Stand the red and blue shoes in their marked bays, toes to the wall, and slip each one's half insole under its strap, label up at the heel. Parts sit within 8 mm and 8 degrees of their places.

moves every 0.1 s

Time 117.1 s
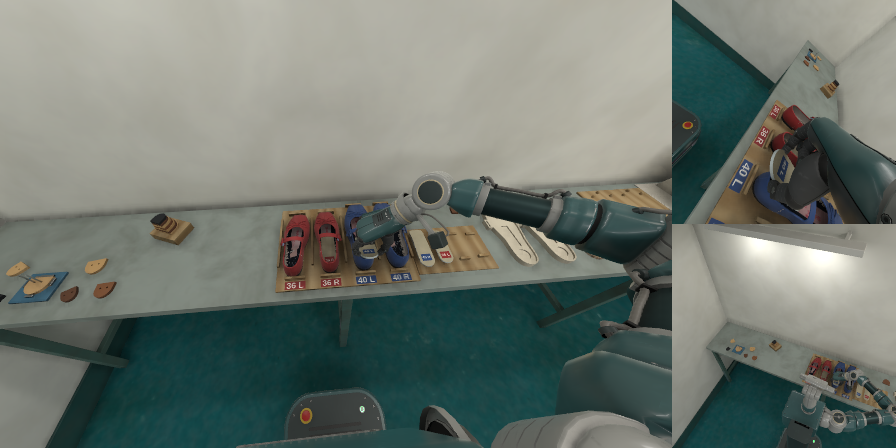C550 R524622328499600502400499492026t515519624i515574625m506546563r490543556l478541551e612558285 E495550

R498515513
R498512515501500500500
R498510516
R498511516501500500500
R498511516502500500500
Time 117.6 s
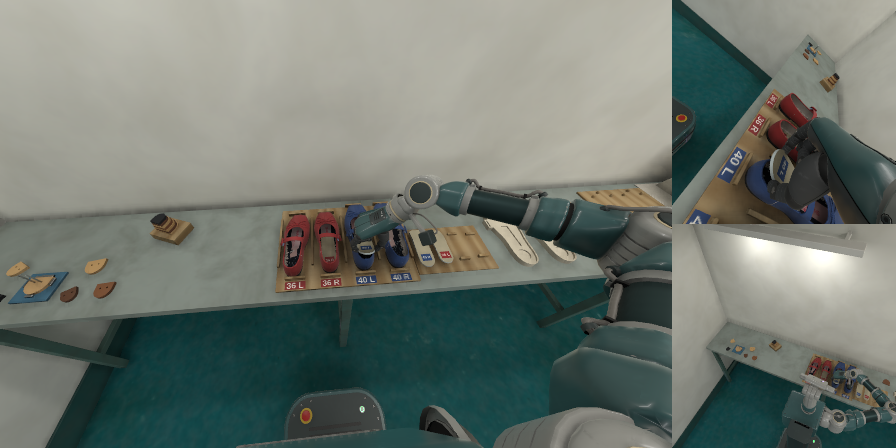C550 R524629336499600503400499492026t515519624i515574625m506546563r490543556l478541551e609561289 E495550

R498511514503500500500
R499510511504500500500e496503504
R499509507505500500500e499501501
R499509503506500500500
R498508501507500501500
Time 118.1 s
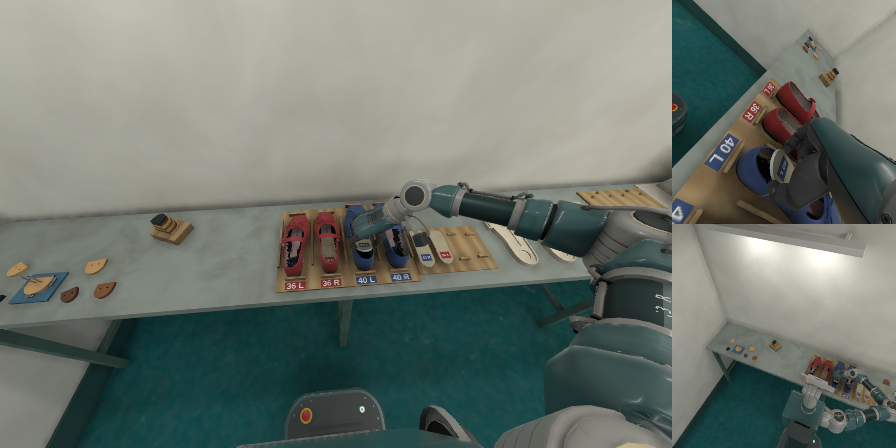C550 R523634341499600508400500492026t515519624i515574625m506546563r490543556l478541551e607563291 E495550

R499505500
hold
hold
hold
Rt500507499i501492499
R499498499t499500500i500499500
